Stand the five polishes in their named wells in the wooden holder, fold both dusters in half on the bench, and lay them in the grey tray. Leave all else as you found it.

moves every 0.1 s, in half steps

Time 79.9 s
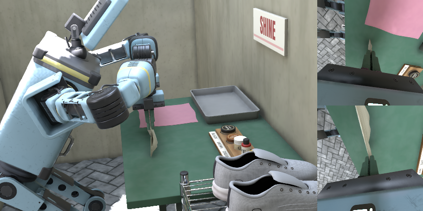C519 R482643609500600501599499511002e459595534 L477641665501600499599499511002e471594742

R525518498 L523520506
R545550500 L543550508
R555566501 L555566509
R559570502 L559572510e505538503
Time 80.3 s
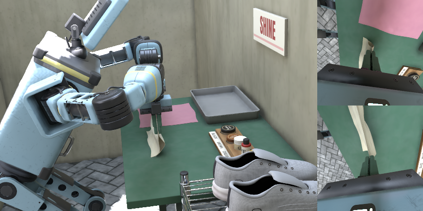C519 R488649609500600501599500511002e463598536 L483647665500600499599500511002e472599742

R561566502e526518521 L559570510e505532497
R562558500 L561558510
R562548500 L562548508
R559542502 L559544510
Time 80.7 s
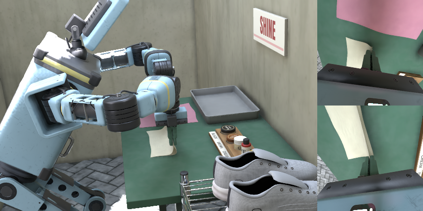C519 R502663611500600501599500511002e468602541 L497661667500600500599500511002e473606740

R559532502 L559536510
R553524500 L553526509
R541516500 L541516508
R523508497 L523508507
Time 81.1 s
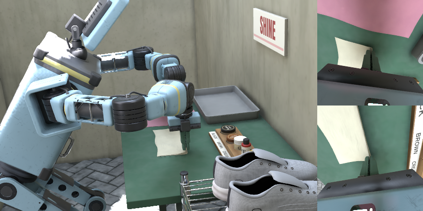C519 R511667612500600501599500511002e473604545 L507666668500600500599500511002e474609737

hold
R503502497 L503504505
hold
R503502497498500500534 L503504505502498500534
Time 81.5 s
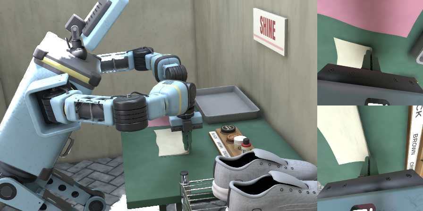C519 R513668612500600501599500511002e473604546 L509667668500600500599500511002e474609737

R501502496
hold
hold
hold
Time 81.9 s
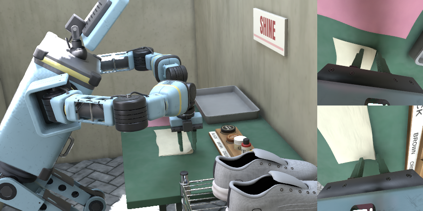C519 R513668612500600500599500511036e473604546 L509667669500600500599500511036e474609737

hold
R500498500 L500498500
R500486500 L500486500
R499472506500500500514 L499472504500500500514e499482504
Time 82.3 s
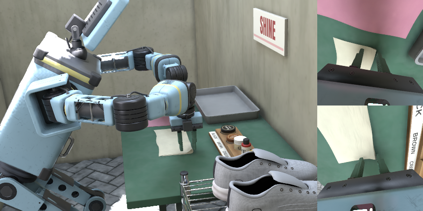C519 R513667612500600500599500511036e473604546 L509666669500600500599500511036e474609737

R494464525e509478514 L494464523e494474523
R488466549e520476529 L489466547e488478549
R484476576e531480551 L483476572e480486573
R480490594e540486565 L479490590e472494590
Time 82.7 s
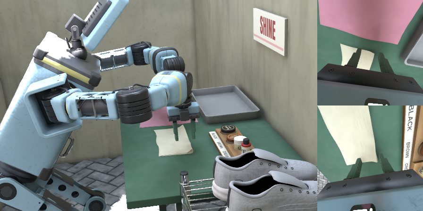C519 R511660621500600500599500511050e477600552 L507659678500600500599500511050e471605746

R478492600500498500500 L477494597e468500591
R478494602 L476494599e463500588
R478494602 L477494597e457498584
R478494600 L477494597e452496581
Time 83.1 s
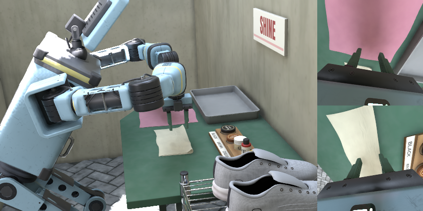C519 R506659643500600500599500512050e485597569 L501658699500600500599499511050e463604766

R478494600 L477494597e446498580
R476496599 L477494597500498502500e443504575
R476496599502498500500 L477496597e438502572
R478494600 L477496597
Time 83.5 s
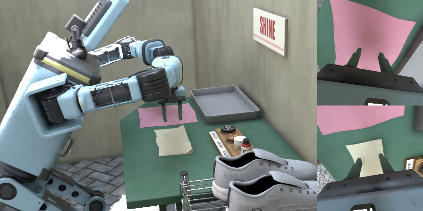C519 R500658664500600500599500512050e490596588 L496657720500600500599500512050e450604782

R479492598 L478494591
R479498590 L478496585
R486496567 L485496564
R490498543 L490498541
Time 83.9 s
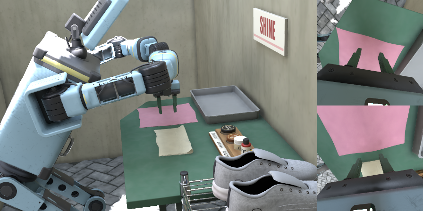C519 R496657683500600500599500513050e490595606 L491656738500600500599500512050e437605793

R495500519 L495498519
hold
hold
hold
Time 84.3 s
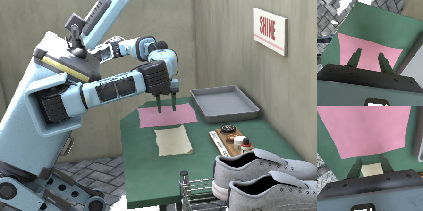C519 R495657685500600500599500513050e490596608 L490655740500600500599500512050e435606794

R500510498 L504510501
R502522499 L506524501
R505540497500502502500 L508540500500502500500
R507552497 L508552500e502514500
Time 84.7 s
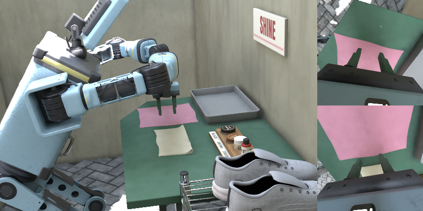C519 R496660685500600500599500512050e490598608 L491659740500600500599500512050e436608794

R504552499500502500500 L506552501
R500542500 L504542501
R498530500 L500530500
R500520500 L500520500
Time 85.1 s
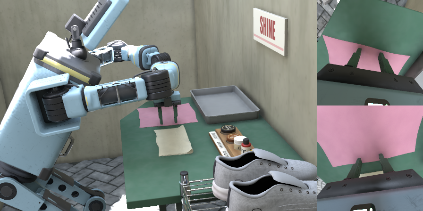C519 R496671685500600500599500511050e491603608 L493669741500600500599500511050e436611793

R502510500 L500510500
R500506500 L500504500
hold
hold
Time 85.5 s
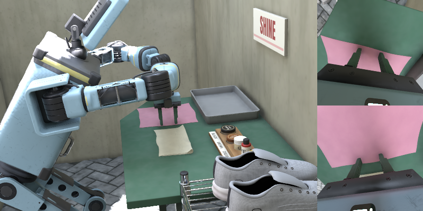C519 R496671685500600500599500511050e491604608 L492670741500600500599500511050e436611793

R500506500500502500490 L500504500500502500490
R502506500500502500490 L500504500500502500490
R502506500500500500490 L500504500500502502490
R502506500500500500490 L500504500500500502490
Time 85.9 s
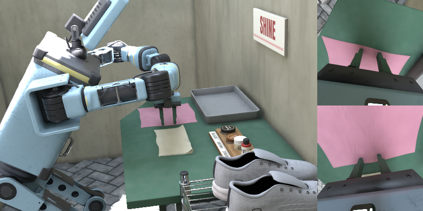C519 R496671685500600500599500511040e491604608 L493670741500600500599500510041e436611793

R500506500500500500490 L500504500500500500490
R500506500500500500490
R500506500500500500490 L498504500500500502490
R502506499500500500490 L498504500500500502490
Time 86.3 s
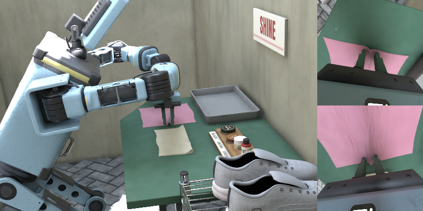C519 R496671685500600500599500511022e491604608 L493670740500600500599500510022e436611793

R502506499500500500490 L500504502500500500490
R500506498498500500493 L500504502500500500490
R500506500498500500494 L500504500500500502494
R500506500500500500495 L500504500500500502494
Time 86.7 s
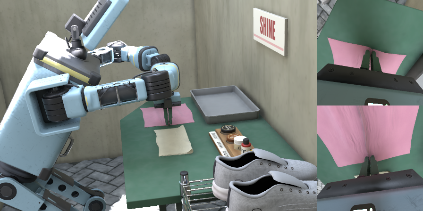C519 R496671685500600500599500511004e491604609 L493670740500600500599500510004e436611793

hold
hold
R492490498 L492488500
R484470496 L484470500
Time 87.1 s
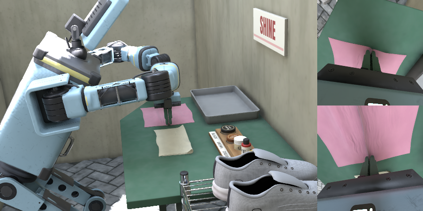C519 R496671685500600500599500511002e491604608 L492670740500600500599500510003e436611794

R472438495 L471438499500500500495
R461414493 L461414499
R455402491e487434493 L455402500e473458510
R457404492e487436495 L456404502e473458508
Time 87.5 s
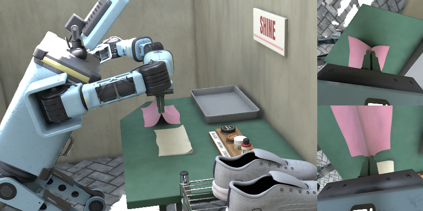C519 R488654684500600501599500511002e490594606 L484653740500600500599500510002e431605796

R466420494 L467420502
R479444493 L479444503
R503482495 L501482504502498500500
R525518498 L523518506
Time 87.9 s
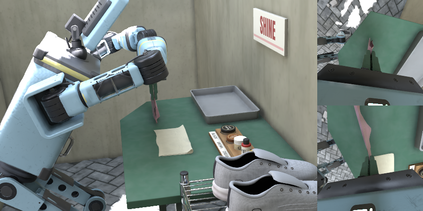C519 R484642683500600501599500511002e488587605 L480641740501600499599500511002e429600797

R545550500 L543550508
R555568501 L555566509
R561572502 L559570510
R562568500 L559566510e528520484
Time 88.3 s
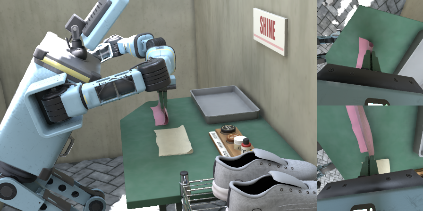C519 R494654684499600501599501511002e490595606 L490653741500600499599500511002e435605794

R562560500 L559560510e529516482
R562552500 L559552510e529516480
R564542501 L561542510e532516477
R561536502 L559534510e533512475
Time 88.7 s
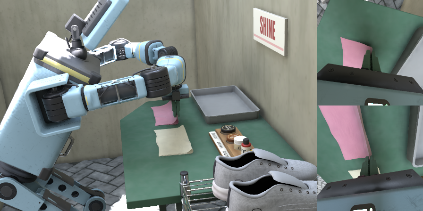C519 R507664686499600501599501511002e490602610 L503663742500600499599500511002e442608790

R551526500 L551524510
R542514498 L541514508
R525510498 L523508506
R511506496 L509504506
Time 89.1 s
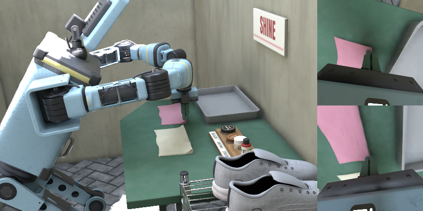C519 R515668687499600501599501511002e490605613 L511667743500600500599500511002e447610786

hold
hold
R503502495498500500534 L501502504502500500534
hold
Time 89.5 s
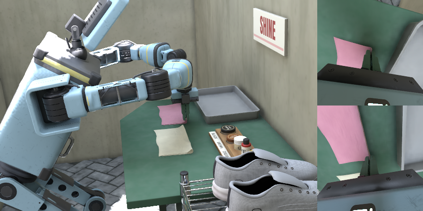C519 R515668686500600501599500511004e490605613 L511667743500600500599500511007e447610786

hold
L500502500500500500500
hold
L500500500
